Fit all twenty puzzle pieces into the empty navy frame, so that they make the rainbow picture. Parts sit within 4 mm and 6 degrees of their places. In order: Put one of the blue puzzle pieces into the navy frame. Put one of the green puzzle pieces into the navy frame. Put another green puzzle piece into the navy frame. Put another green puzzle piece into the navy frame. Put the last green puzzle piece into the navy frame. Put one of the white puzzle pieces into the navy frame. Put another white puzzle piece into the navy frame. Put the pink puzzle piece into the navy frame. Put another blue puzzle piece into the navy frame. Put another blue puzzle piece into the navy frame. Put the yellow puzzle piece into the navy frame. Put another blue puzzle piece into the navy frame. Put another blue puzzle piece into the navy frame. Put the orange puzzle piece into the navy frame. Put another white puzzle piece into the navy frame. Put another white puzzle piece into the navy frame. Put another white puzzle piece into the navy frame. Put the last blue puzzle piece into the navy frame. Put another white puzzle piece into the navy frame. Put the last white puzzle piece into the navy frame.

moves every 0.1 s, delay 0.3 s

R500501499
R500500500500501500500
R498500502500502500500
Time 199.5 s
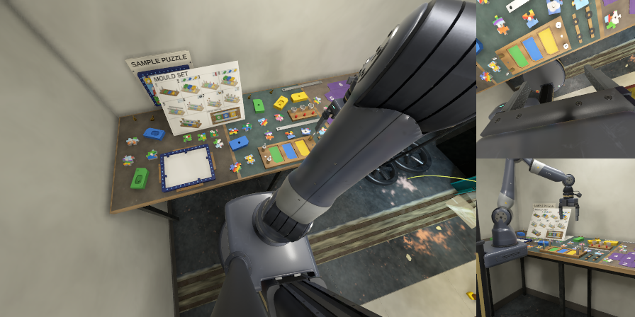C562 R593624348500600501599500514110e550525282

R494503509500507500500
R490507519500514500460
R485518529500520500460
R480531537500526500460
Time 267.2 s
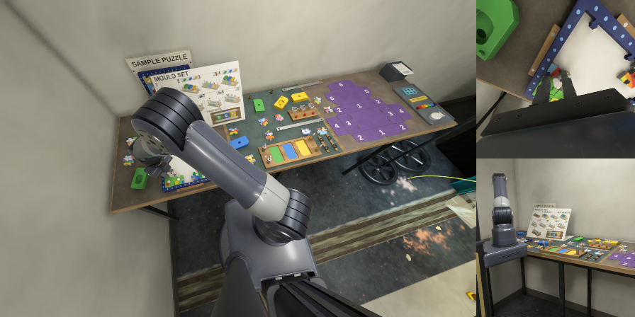C562 R418679321500600500542500591026e472557293

hold
R501496499
R502492499
R504484500500501500500
R506478503500503500500
R513481509500508500500
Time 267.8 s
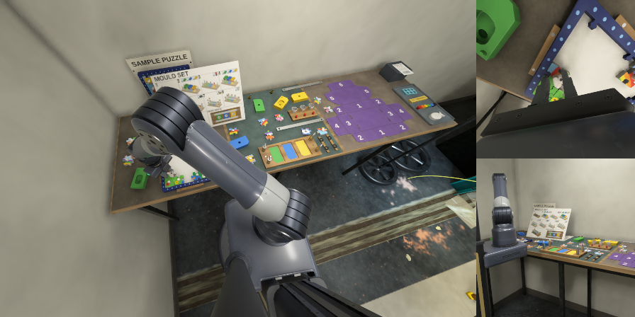C562 R418677321500600500542500591026e472557293

R522489515500514500500
R531495522501520500500
R538499528501525500500
R542500531500527500500
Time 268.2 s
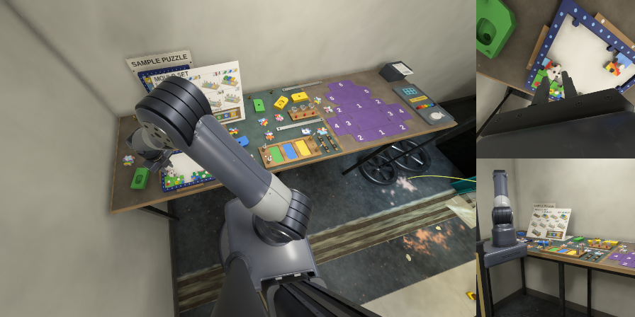C562 R422669324500600500550500587026e477551292

R543501531500527500500
R542500530500527500500
R542500531500527500500
R543501532501527499500
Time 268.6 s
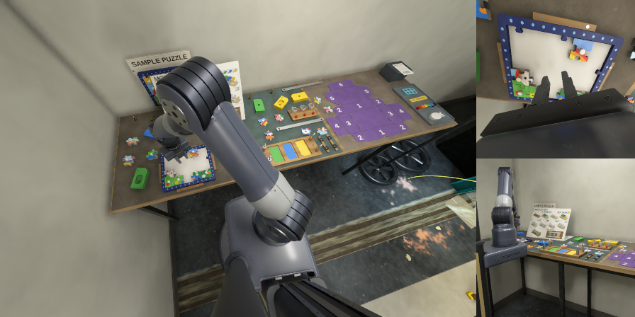C562 R439669337500600500578501562026e485547298

R542502530501527499500
R541504530500527500500
R540506530500525500500
R533507524501521499500
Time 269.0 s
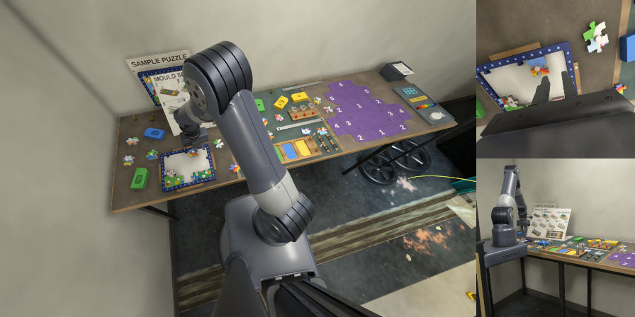C562 R457669351500600500597500525026e494545306

R526506518501517500500
R516504511501510500500
R508503505500504500500
hold
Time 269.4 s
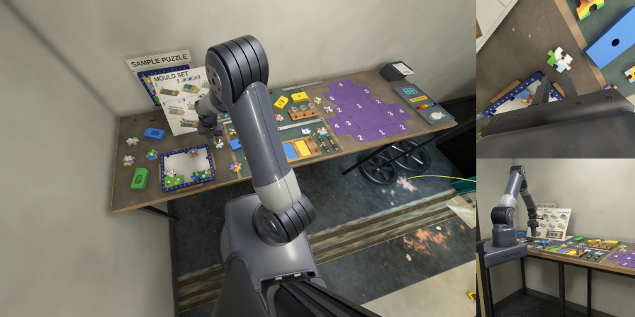C562 R472671363500600500599500489026e502546313

hold
R501500499
R501500499
hold
hold
